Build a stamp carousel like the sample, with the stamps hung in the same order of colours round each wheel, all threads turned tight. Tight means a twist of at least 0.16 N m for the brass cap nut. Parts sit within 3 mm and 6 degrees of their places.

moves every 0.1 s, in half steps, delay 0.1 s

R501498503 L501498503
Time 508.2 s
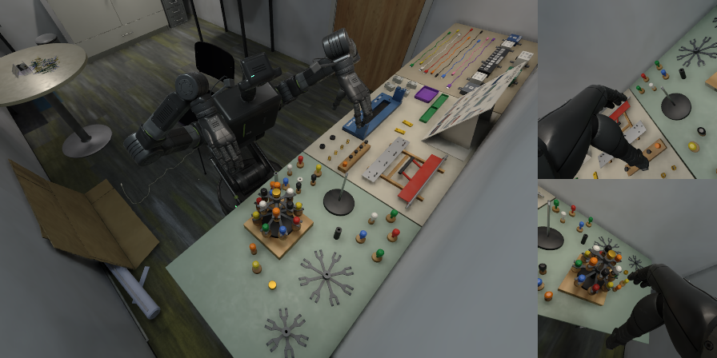C552 R459646388500600500559500419096t515488623i521606624m504606625r487607622l472604602e385648401 L556644425500600500441500581096t515512623i521394624m504394625r487393622l472396602e567636508

R499490504 L499490504e503504492
R497476508498500499500e513494487 L496474507498500499500e506504483
R495456511e520484484 L493454510e505494477
R495442508498500499500e523472486 L493440510498500499500e499484476
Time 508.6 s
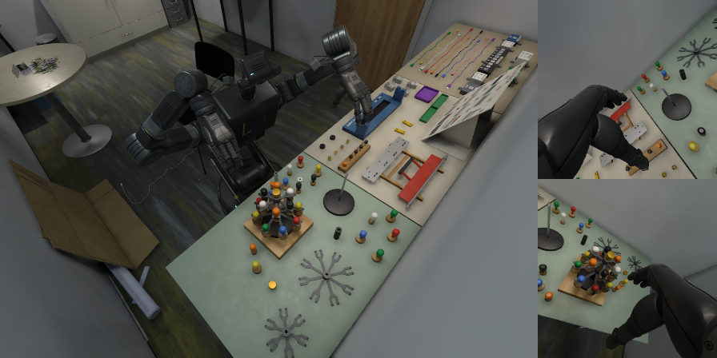C552 R459642388501600500559499419096t515488623i521606624m504606625r487607622l472604602e387647400 L555640425500600499441501581096t515512623i521394624m504394625r487393622l472396602e568636505

R496434507e523460494 L497434508e492478471
R500438504e518456498 L500440504e489472476
R502446501e511456502 L502448501500500500500e489470483
R503452499e507458504 L503454499e489470488
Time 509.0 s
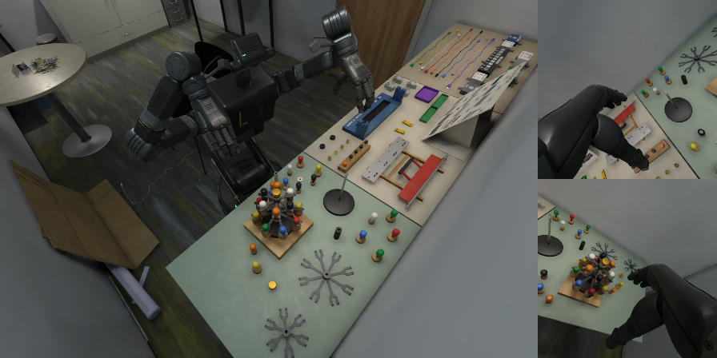C552 R458630389501600499559499419096t515488623i521606624m504606625r487607622l472604602e390638399 L555628426500600499441501581096t515512623i521394624m504394625r487393622l472396602e566630501

R502456501e504462505 L503458499e489472488
R503460499e505464503 L503460499e489474488
R503460499e505464503 L501462498e488476485
R504464498e506466502 L503464499500500500500e489480484
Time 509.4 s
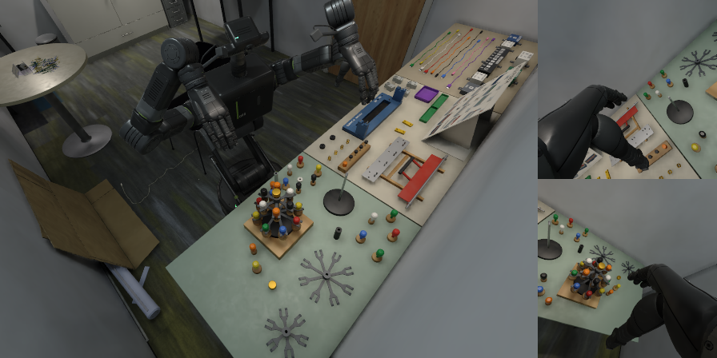C552 R458622388501600500559499419096t515488623i521606624m504606625r487607622l472604602e391631400 L555620425500600499441501581096t515512623i521394624m504394625r487393622l472396602e564625499

R504474498502500501500e502474501 L504478498502500501500e493490481
R504490498e503488499 L504492498e497506479
hold
L502502501
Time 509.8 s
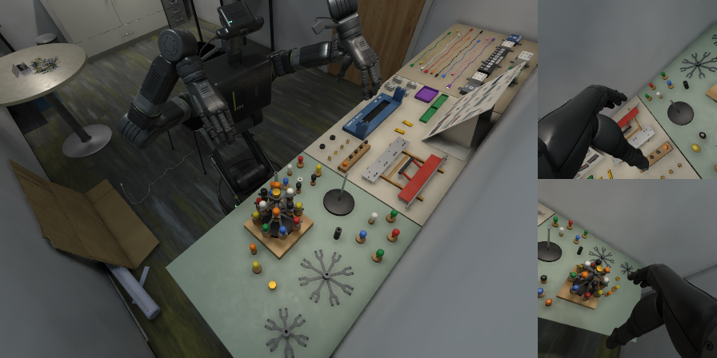C552 R459620388500600501559500419096t515488623i521606624m504606625r487607622l472604602e391628400 L556618425500600500441500581096t515512623i521394624m504394625r487393622l472396602e563625496

hold
hold
hold
B501497496
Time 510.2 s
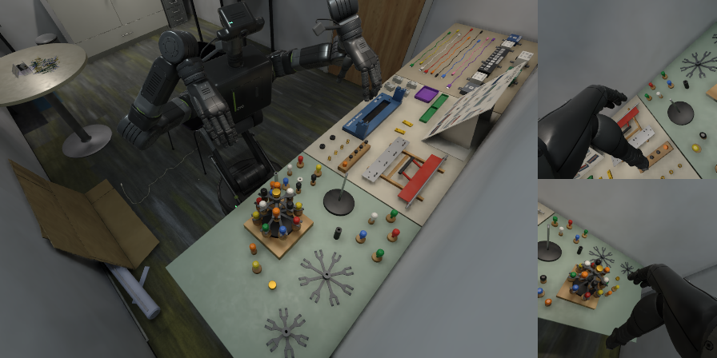C552 R459619388500600500559500419096t515488623i521606624m504606625r487607622l472604602e392628400 L556618425500600500441500581096t515512623i521394624m504394625r487393622l472396602e563625496

B505488487
B510475473
B515463461
B519453450
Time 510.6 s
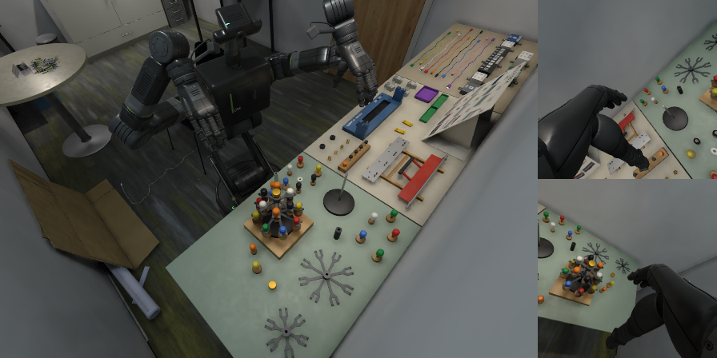C552 R442619377500600500552500414096t515488623i521606624m504606625r487607622l472604602e378628396 L542618406500600500448500586096t515512623i521394624m504394625r487393622l472396602e555625479

B521446442
B522441437
B523439435
B522441437
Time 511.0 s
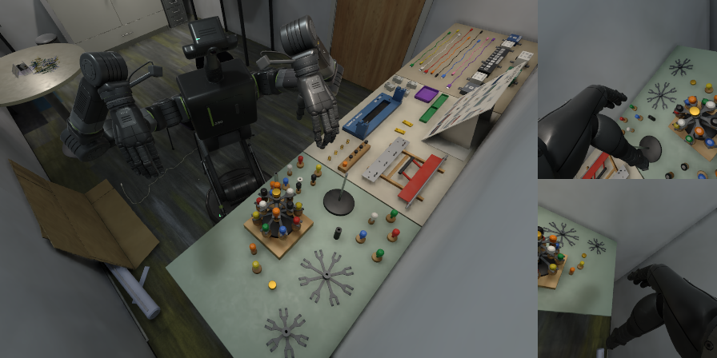C552 R406619361500600500537500407096t515488623i521606624m504606625r487607622l472604602e344628389 L509618373500600500463500593096t515512623i521394624m504394625r487393622l472396602e533625440

B521445440
B519451447
B515461458
R509496506 B511472470
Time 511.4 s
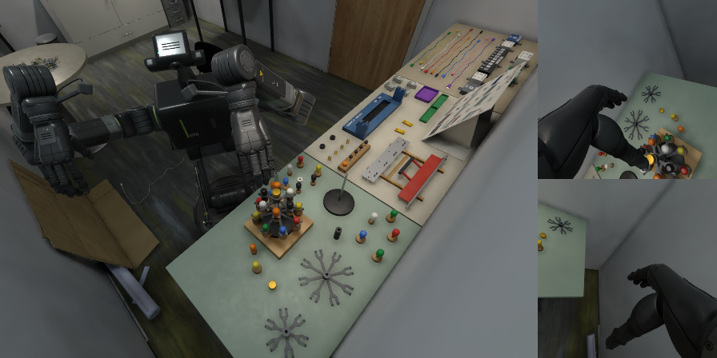C552 R369620351501600501522500403096t515488623i521606624m504606625r487607622l472604602e313628389 L472618346500600500478500597096t515512623i521394624m504394625r487393622l472396602e508625410

B506485484
hold
hold
hold
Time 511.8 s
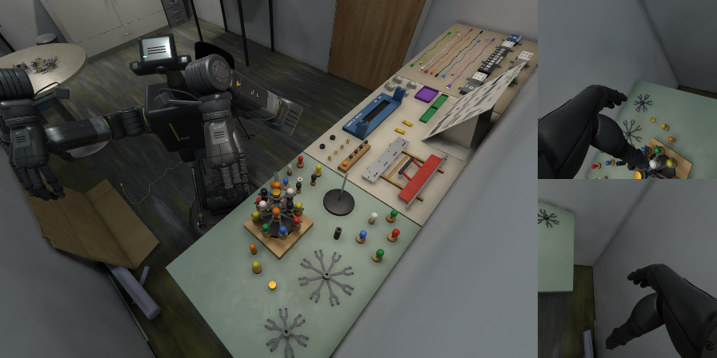C552 R364619351500600500520500402096t515488623i521606624m504606625r487607622l472604602e307627389 L468618344500600500480500598096t515512623i521394624m504394625r487393622l472396602e503625406

hold
hold
hold
hold
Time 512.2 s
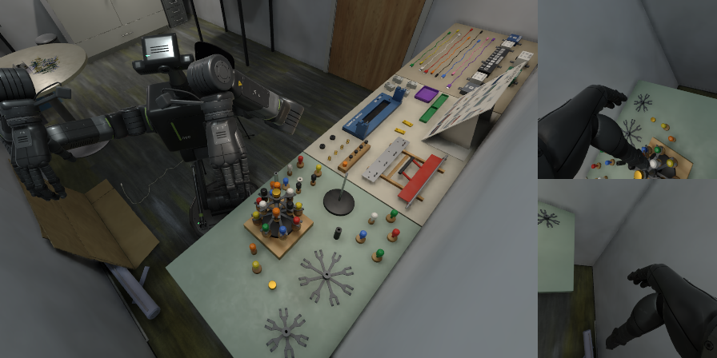C552 R363620350500600500520500402096t515488623i521606624m504606625r487607622l472604602e307628390 L466618343500600500480500598096t515512623i521394624m504394625r487393622l472396602e502625405

hold
E502501
R502498502 L502498502 E518506
E548516
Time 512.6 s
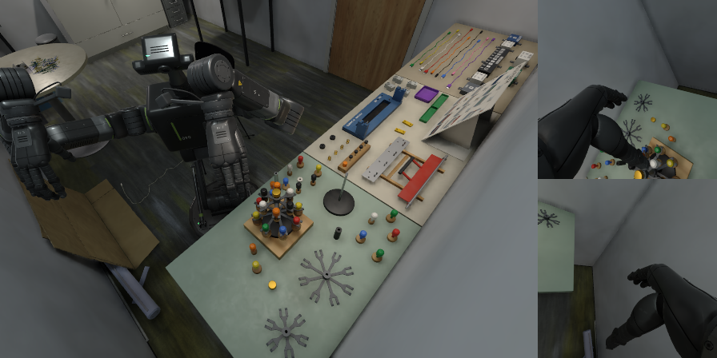C552 R363619350500600500520500402096t515488623i521606624m504606625r487607622l472604602e307628390 L467618343500600500480500598096t515512623i521394624m504394625r487393622l472396602e502625405

E582528
E609538
E618541
E608537
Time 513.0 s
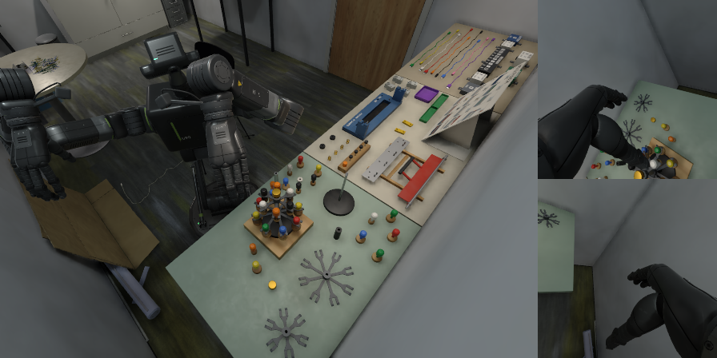C552 R363620350500600500520500402096t515488623i521606624m504606625r487607622l472604602e307628390 L466618343500600500480500598096t515512623i521394624m504394625r487393622l472396602e502625405

E578527
hold
hold
hold
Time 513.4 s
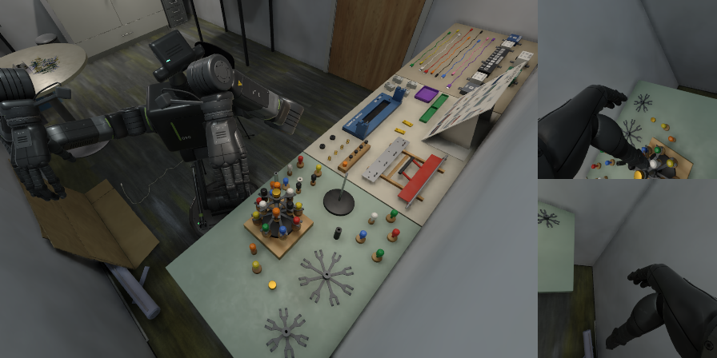C552 R363620350500600500520500402096t515488623i521606624m504606625r487607622l472604602e307628390 L466618343500600500480500598096t515512623i521394624m504394625r487393622l472396602e502625405

hold
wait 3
Lm500501500
Li498500500m500515500r500508501l500501501
Li496500500m500547485r500538496l502520507
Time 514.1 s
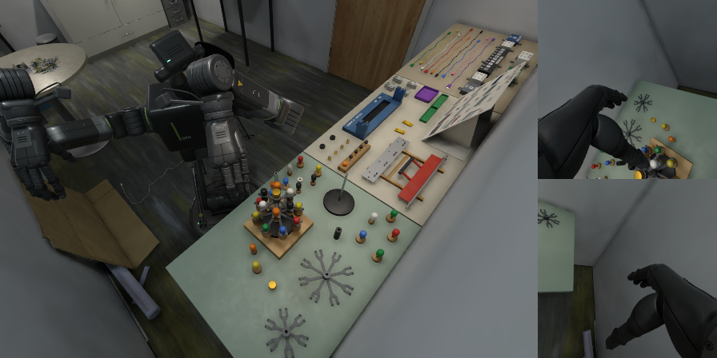C552 R363620350500600500520500402096t515488623i521606624m504606625r487607622l472604602e307628390 L466618343500600500480500598096t515512623i521394624m504397625r488395622l472396602e502625405

Li495500500m501556465r502563471l505552499
Lm502544453r502555450l507563472
Li498500500m502519463r502529451l505543453
Lr501506471l502516460
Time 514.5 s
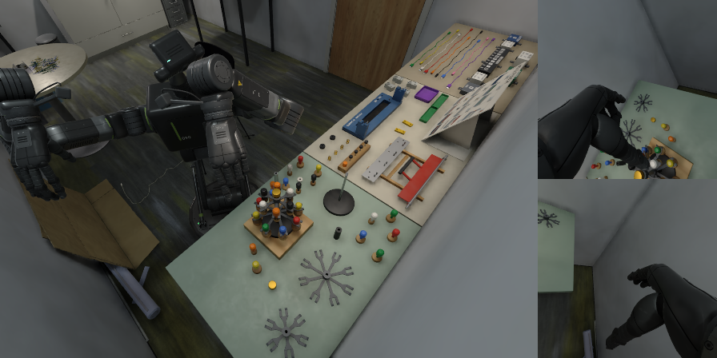C552 R363620350500600500520500402096t515488623i521606624m504606625r487607622l472604602e307628390 L466618343500600500480500598072t515512623i516396624m506455581r490460577l479461580e502625405

Ll500500483
Lm500500498r501499497l501500497
R496504504 L510506505499498501500t500495501i499505501r500500498l501499497
R483518505500502497500e471510519 L524518511499494501500t500489501i500511501r500500499e531510515
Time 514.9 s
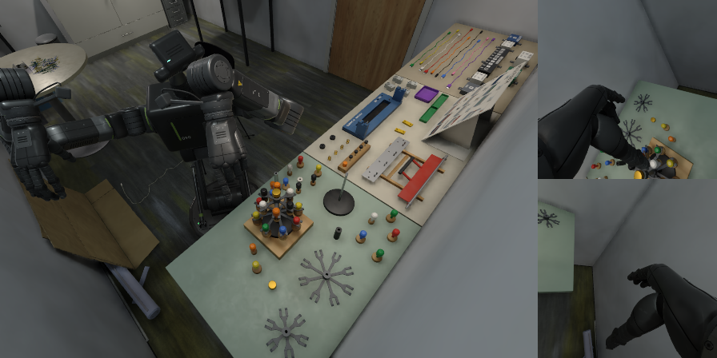C552 R363620350500600500520500402096t515488623i521606624m504606625r487607622l472604602e307628390 L467618343500600500480500598070t515511623i515396624m506456574r490460567l479461562e503625405

R464538506500506494500e445520541 L549534517497488506500t500488501i500511501e561514533
R446556510502508490500e428536558 L570548524497480508500t500487500i500512500l500500499e586512556
R435570512500508489500e423556562 L586562529495476510500t500488500i500513500e597516573
R428578511502508487500 L593568531495476510500t500487500i500513500e591528573
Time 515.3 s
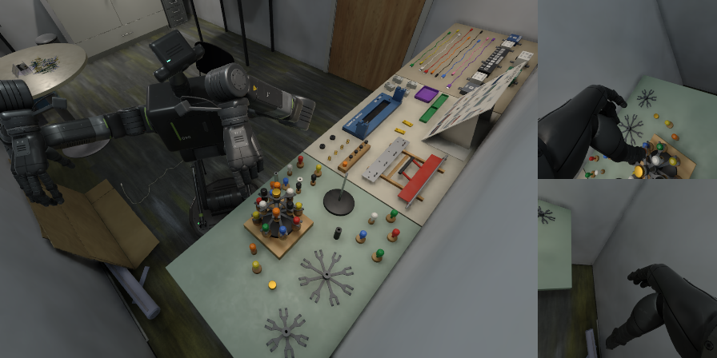C552 R354630351506600501515500401096t515488623i521606624m504606625r487607622l472604602e294635399 L478627347496600497469501595047t515496624i515412625m506456574r490460566l479461560e517628415

R426580509502508487500 L594570529494476511500t500486500i500513500e583542570
R426580509502510487500 L593570528494476511500t500488500i500511500
R428578511500510489500 L591572529495474510500t500491500i500505500
R429576509500510489500 L591570529495474510500t500498500i500504500
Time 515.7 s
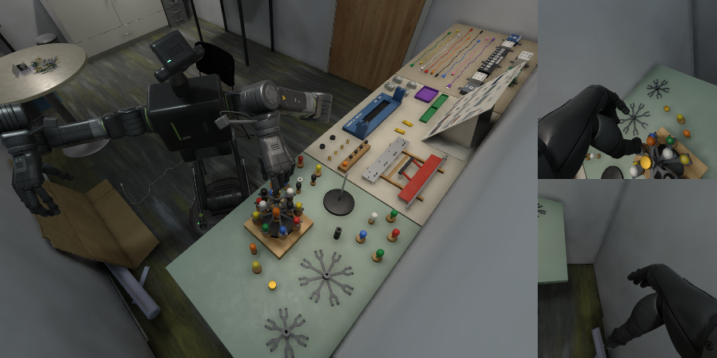C552 R338648353515599501508499400096t515488623i521606624m504606625r487607622l472604602e282648413 L498643352489599492452502587024t515480624i515425625m506456574r490460566l479461560e532637428

R437566510502508490500 L593568531495474510500t500499500
R453550509502506493500 L593570531495476510500i500503500
R473528506 L591570529495476510500t501491499i501510499m500500498r500499498l500500498
R489512503500502497500 L591574526495474510500t500498500i500501500m500501500r500499500l500500499
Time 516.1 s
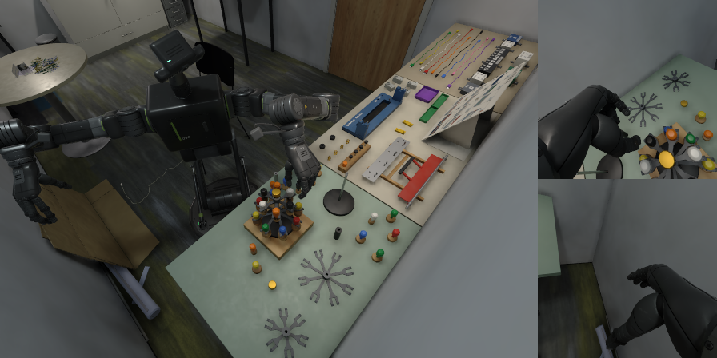C552 R330657354519598501505500400096t515488623i521606624m504606625r487607622l472604602e277655426 L513655357485598487439501580021t515479624i516429625m506456574r490460566l479461560e541648441

L589578521494474511500t500492499i500507499m500500499r500500499l500500499
R501498501 L583584515493474510500t499503500i499495500m500500501r500500501l501500501
L575588509491474508500
L571592505493474507500i499495501m500500501r500500501
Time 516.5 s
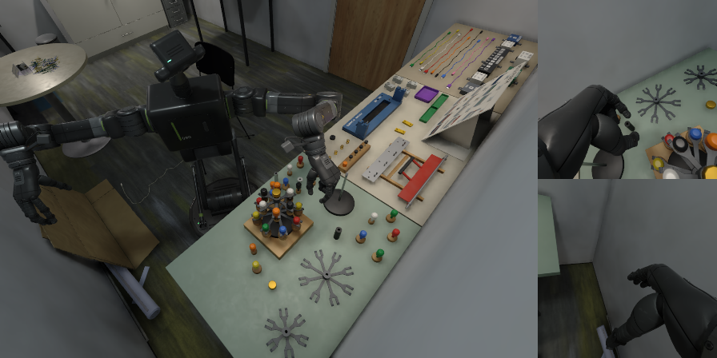C552 R330657354520598501505500400096t515488623i521606624m504606625r487607622l472604602e277655427 L529671360481596480427500568019t515477624i515429625m506457574r490460566l479461559e546655455

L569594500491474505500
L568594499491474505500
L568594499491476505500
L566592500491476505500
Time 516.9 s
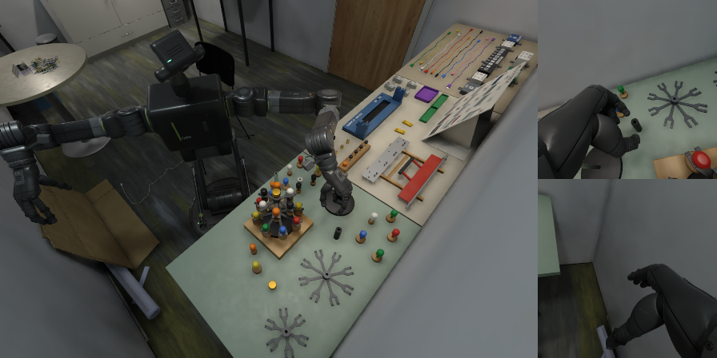C552 R330657354520598501505500400096t515488623i521606624m504606625r487607622l472604602e277655427 L542689359481594472416500555022t515478624i515427626m506457574r490460566l479461560e547660463

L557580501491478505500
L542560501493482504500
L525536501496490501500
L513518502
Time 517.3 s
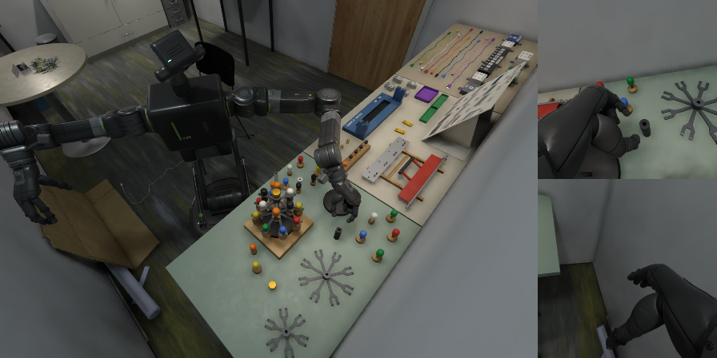C552 R330657354520598501505500400096t515488623i521606624m504606625r487607622l472604602e277655427 L551702359482592466410500544022t515478624i515427626m506457574r490460566l479461560e547662466

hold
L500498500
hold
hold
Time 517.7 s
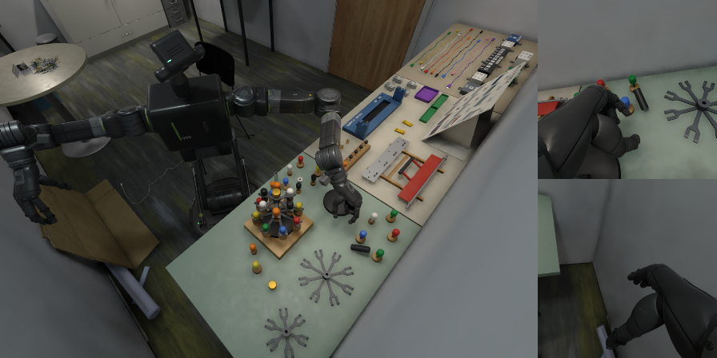C552 R330657354520598501505500400096t515488623i521606624m504606625r487607622l472604602e277655427 L551703359483592465410500544022t515478624i515427626m506457574r490460566l479461560e547663466

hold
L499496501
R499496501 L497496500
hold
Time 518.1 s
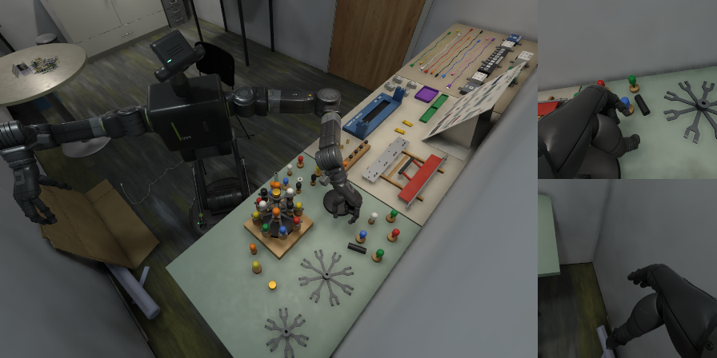C552 R330657354520598501505500400096t515488623i521606624m504606625r487607622l472604602e277655427 L551702359483592465410500544022t515478624i515427626m506457574r490460566l479461560e547662466

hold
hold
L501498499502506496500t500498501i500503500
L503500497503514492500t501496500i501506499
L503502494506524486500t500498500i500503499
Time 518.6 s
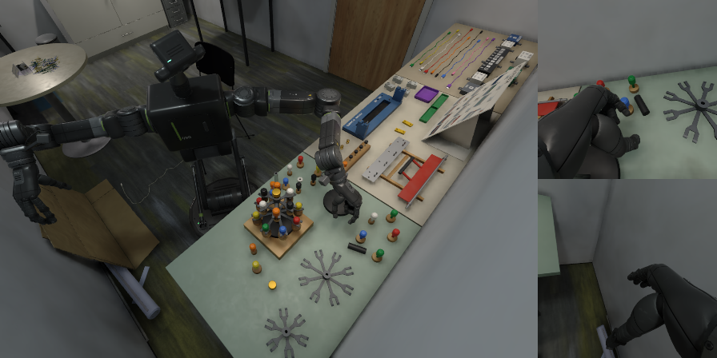C552 R330657354520598501505500400096t515488623i521606624m504606625r487607622l472604602e277655427 L551702359484593466411501546020t515478624i515428626m506457574r490460566l479461560e547663465

L502504493509530480500i500501500
L503502492511534476500e500492494
L505502490511534476500
L503502492509536478500
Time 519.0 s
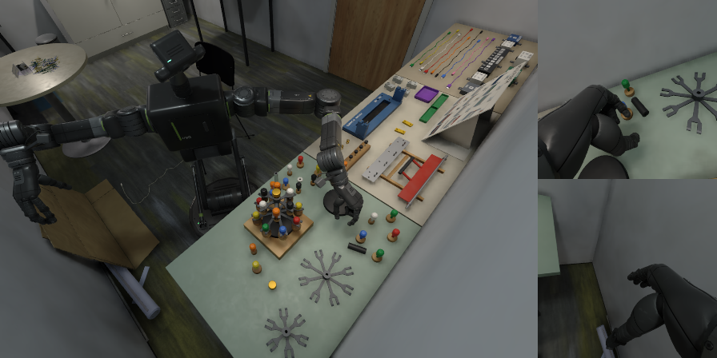C552 R330657354520598501505500400096t515488623i521606624m504606625r487607622l472604602e277655427 L552703357490596475423509563018t515476624i515430626m506457574r490460566l479461560e547662464

L503504492511536476500
L503504492511536476500
L502504490512534478500
L502504493510534479500
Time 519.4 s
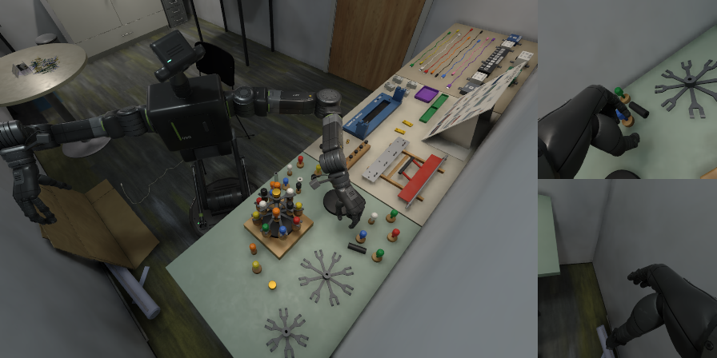C552 R330657354520598501505500400096t515488623i521606624m504606625r487607622l472604602e277655427 L553705356501599484445514582018t515476624i515430626m506457574r490460566l479461560e547662462

L502502493509536478500
L502502493509536478500
L503504492511536476500
L503504492511536476500
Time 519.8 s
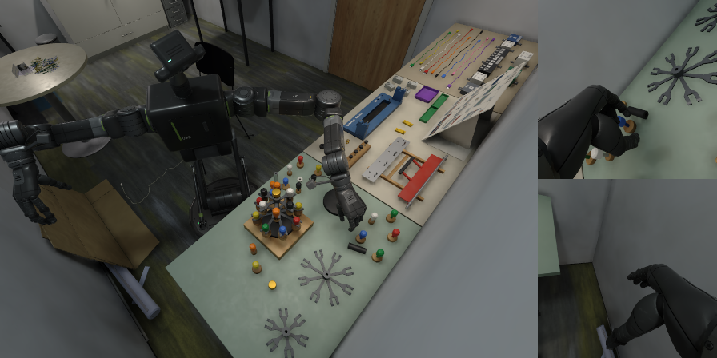C552 R330657354520598501505500400096t515488623i521606624m504606625r487607622l472604602e277655427 L554705354511599489465515593018t515476624i515430626m506457574r490460566l479461560e547662461

L503506492511536476500
L502506490511534476500
L502508490511534476500
L502508487511534473500
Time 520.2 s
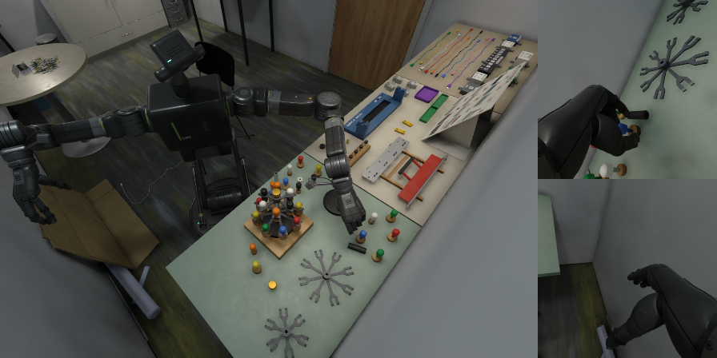C552 R330657354520598501505500400096t515488623i521606624m504606625r487607622l472604602e277655427 L555707353525597492490511599018t515476624i515430626m506457574r490460566l479461560e546663458

L502510487511534473500
L502510484511534473500
L503512483511532473500
L503514480511532471500
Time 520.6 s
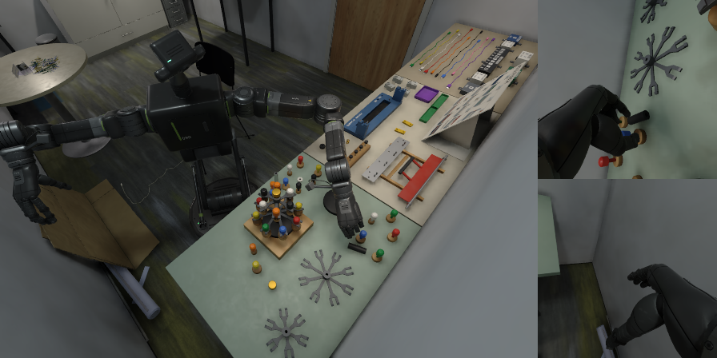C552 R330657354520598501505500400096t515488623i521606624m504606625r487607622l472604602e277655427 L556709350539592491514503599018t515476624i515430626m506457574r490460566l479461560e546663455

L503516480511530471500
L502516479511530471500
L502516479509528472500
L502512482506522478500
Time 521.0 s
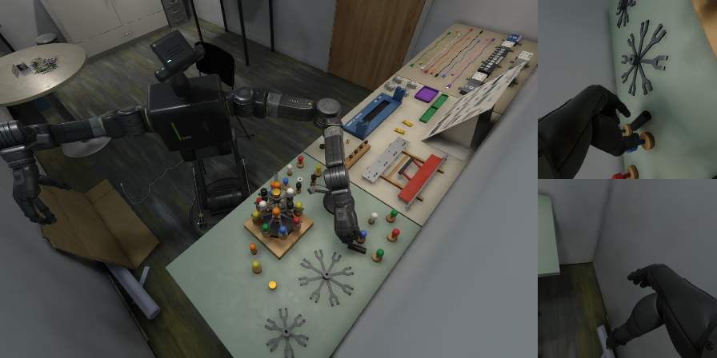C552 R330657354520598501505500400096t515488623i521606624m504606625r487607622l472604602e277655427 L558712345554583488533492594018t515476624i515430626m506457574r490460566l479461560e544664450

L502510487503516483500
L500504494502508490500e497494491
L500502500502504496500
hold
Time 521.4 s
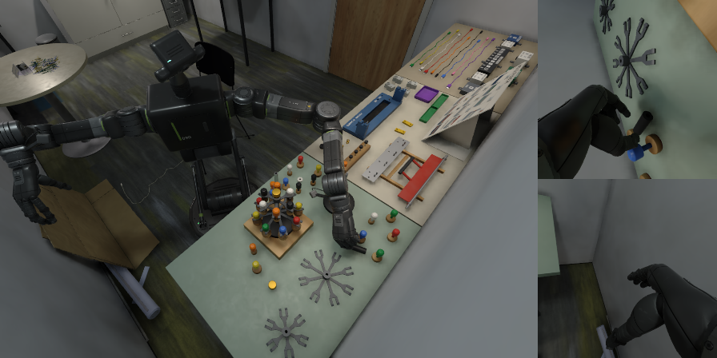C552 R330656354520598501505500400096t515488623i521606624m504606625r487607622l472604602e277654427 L558714343561578485541485590018t515476624i515430626m506457574r490460566l479461560e544664448

hold
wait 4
L500498503
hold
hold
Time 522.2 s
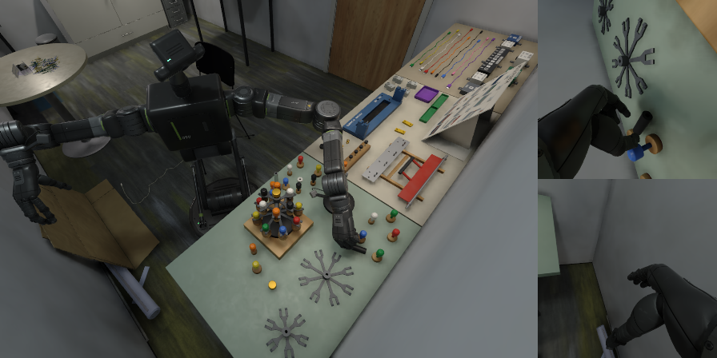C552 R330657354520598501505500400096t515488623i521606624m504606625r487607622l472604602e277654427 L558714343561578485541485590018t515476624i515430626m506457574r490460566l479461560e544664448

hold
L500510500
L501522499
L501532499
L503530497t500498500i500504500
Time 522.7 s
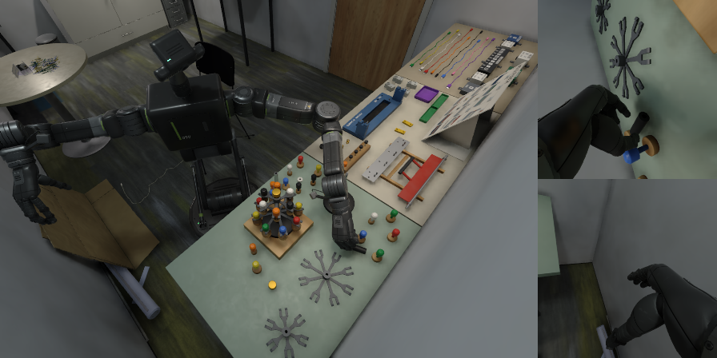C552 R330657354520598501505500400096t515488623i521606624m504606625r487607622l472604602e277654427 L558717343561578485541485590018t515476624i515430626m506457574r490460566l479461560e544665447

L501528499t500493500i500506500
L500522500t500490500i500506500
L500514500t500496500i500506500
Lt500497500i500506500
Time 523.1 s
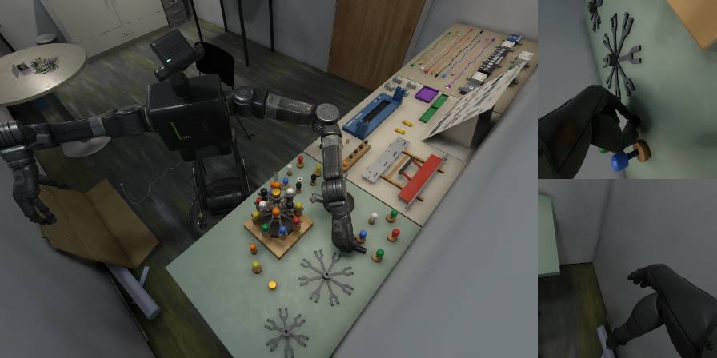C552 R330657354520598501505500400096t515488623i521606624m504606625r487607622l472604602e277654427 L559722342561578485541485590008t515470624i515436626m506457574r490460566l479461560e543667447

Lt500498499i500505498
Lt501489497i501511496m500500498r500500498l500500498
Lt502482494i503516494m500500497r500500497
L500486503t502481494i503517494l501500497
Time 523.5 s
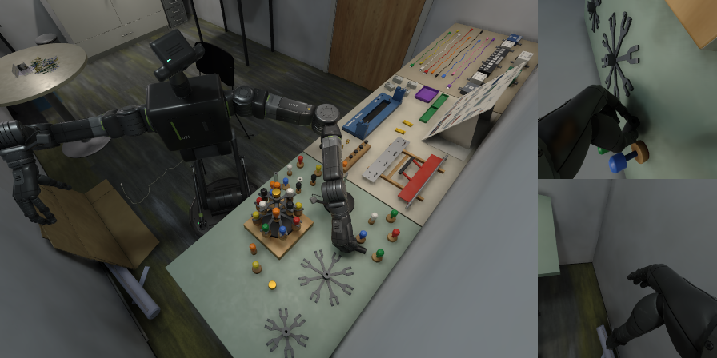C552 R330657354520598501505500400096t515488623i521606624m504606625r487607622l472604602e277654427 L559723342561578485541485590007t515469624i515438625m506456573r490460565l479461558e543667447

L497466506t502481494m500500497r500500497l501500497
L500442506497498503500t502481494i503518494m500500497r500500497
L503426506494498511500m500500497l500500498
L514422506487494521500i503518493m500500497r500500497l500500498
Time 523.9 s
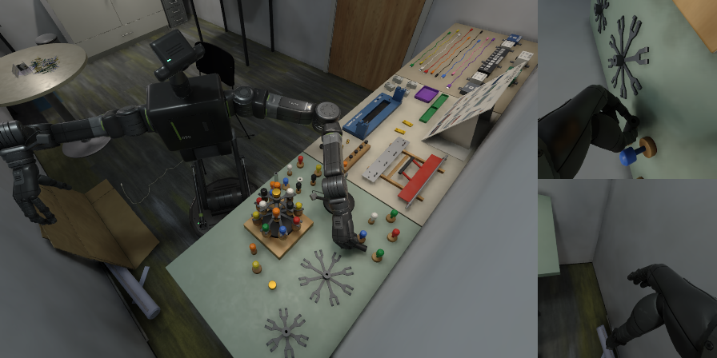C552 R330657354520598501505500400096t515488623i521606624m504606625r487607622l472604602e277654427 L559714343559579484541488591006t515468624i516438625m506456569r490460561l479461555e544664448

L522424506481492529500
L528428504478490535500t502482494i502518493m500500497r500499497l500499498
L528430504479492536500
L525434506479490536500m500500497r500499498l500499498
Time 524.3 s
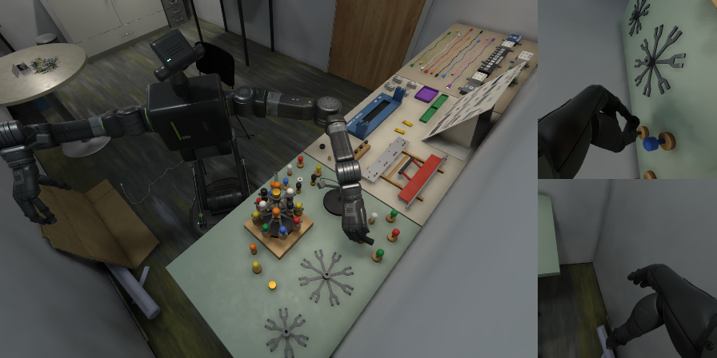C552 R330657354520598501505500400096t515488623i521606624m504606625r487607622l472604602e277654427 L562701343543587476536508593006t515468624i515438625m506456566r490459558l479460553e545662453

L522436512478488535500
L518442516478484535500t503481493m500499498r499499498l500499499
L515446522481480535500
L509452524482478533500
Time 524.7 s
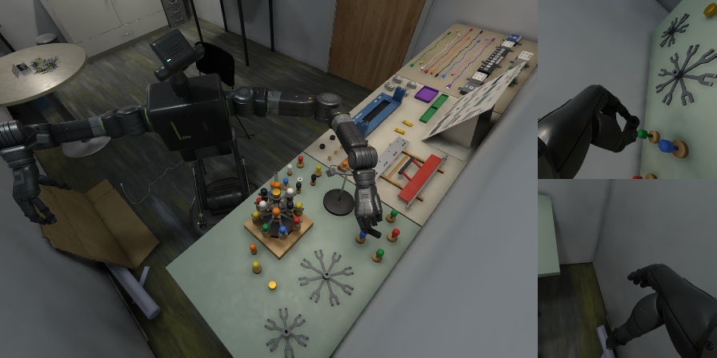C552 R330657354520598501505500400096t515488623i521606624m504606625r487607622l472604602e277654427 L566690345524591467522528593006t515468624i515438625m506455563r490458556l478459552e546661459

L505456528484476532500r500498499l500499499
L501462533484474532500
L496468537485472531500
L493470539486472529500
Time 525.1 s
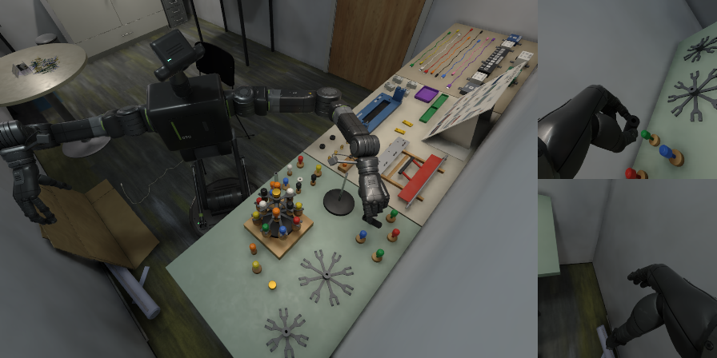C552 R330657354520598501505500400096t515488623i521606624m504606625r487607622l472604602e277654427 L566682351511591460499540591006t515468624i515438625m506455563r490457556l478458551e547660468

L492472541488472528500
L493474542488470531500
L492474541488470531500
L492474541488470531500
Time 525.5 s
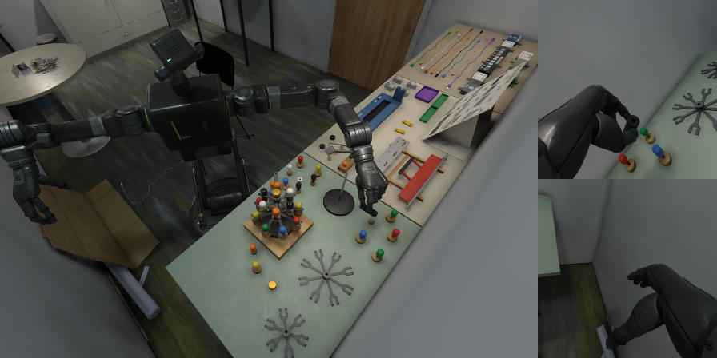C552 R330656354520598501505500400096t515488623i521606624m504606625r487607622l472604602e277654427 L564677359502589454473545585006t515468624i515438625m506455563r490457556l478458551e547658478

L492474541489470529500
L492476541489470529500
L492474541489470529500
L490474542488470531500e493500542
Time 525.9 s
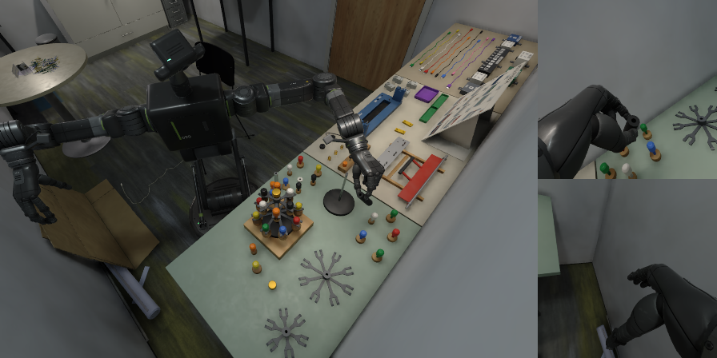C552 R330656354520598501505500400096t515488623i521606624m504606625r487607622l472604602e277654427 L562673366495585447448543574006t515468624i515438625m506455563r490457556l478458551e545656487

L489474541488468531500
L489476541488468531500
L490476539489470529500
L492474541489470529500
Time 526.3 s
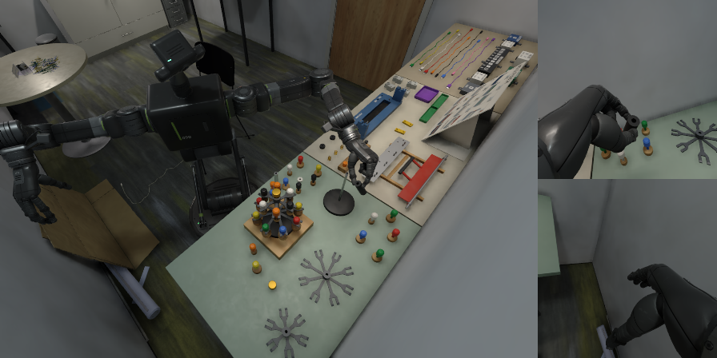C552 R330656354520598501505500400096t515488623i521606624m504606625r487607622l472604602e277655427 L560668374491578439426536557006t515468624i515438625m506455563r490457556l478458551e543656495

L490474539488470528500
L490476539488470528500
L490476539489470529500t501482494m500500499
L490476539488470531500
